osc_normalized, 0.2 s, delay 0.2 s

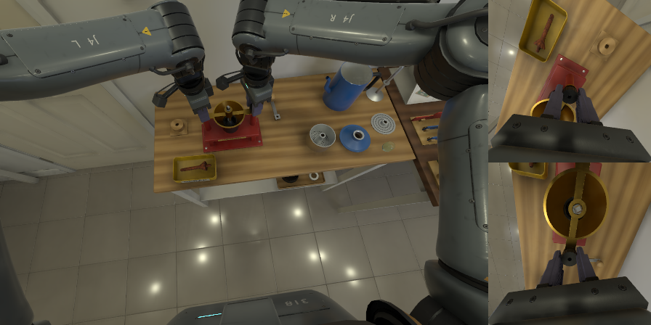R 557 -82 974, 0 0 -100, 95 30 0, 28. L 557 78 974, 0 0 -100, 95 31 0, 28. Base. Camera 212 -7 1489, 31 -4 -95, -13 -99 0

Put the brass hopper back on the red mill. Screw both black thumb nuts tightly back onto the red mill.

[0.002, -0.004, -0.006, -0.001, 0.000, -0.592, 1.00, 0.002, -0.001, 0.000, -0.001, -0.003, -0.597, 1.00, 0.000, 0.000, 0.000]
